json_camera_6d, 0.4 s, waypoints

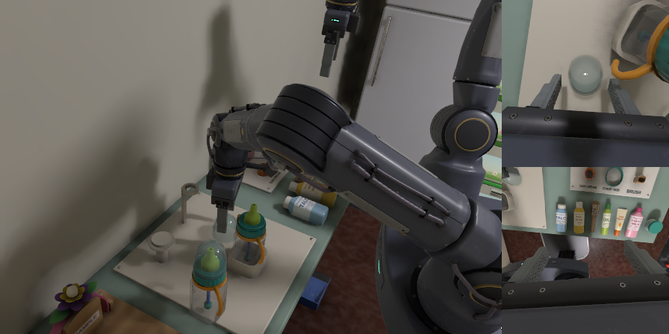R 178 -239 947, -9 83 56, 28 -52 81, 110. L -56 111 939, -9 82 56, -18 54 -82, 68. Camera 676, 9 -82 -56
{"right": {"position": [0.178, -0.239, 0.947], "rotation": [-0.955, -0.230, 0.187, 0.282, -0.515, 0.809], "gripper": 0.110}, "left": {"position": [-0.056, 0.111, 0.939], "rotation": [0.980, 0.170, -0.101, -0.179, 0.539, -0.823], "gripper": 0.068}}

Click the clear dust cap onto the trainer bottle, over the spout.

{"right": {"position": [0.178, -0.239, 0.947], "rotation": [-0.955, -0.231, 0.186, 0.282, -0.516, 0.808], "gripper": 0.110}, "left": {"position": [-0.057, 0.122, 0.946], "rotation": [0.980, 0.170, -0.101, -0.178, 0.539, -0.823], "gripper": 0.068}}
